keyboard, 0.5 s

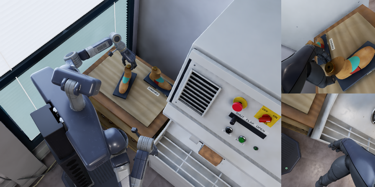R 93 1428 440, -34 91 -25, 73 42 53, 96, tips 15 -12 123, 21 106 124, 4 106 125, -13 107 122, -28 104 102. L -1 1496 1086, 0 100 1, -87 -1 49, 42, tips 16 -19 124, 24 -76 126, 6 -75 126, -10 -41 63, -21 -39 56. Base. Camera 1666, 5 86 50, 100 -6 0

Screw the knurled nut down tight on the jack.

L> d1 q56 ring 0 0 3 little 0 0 1
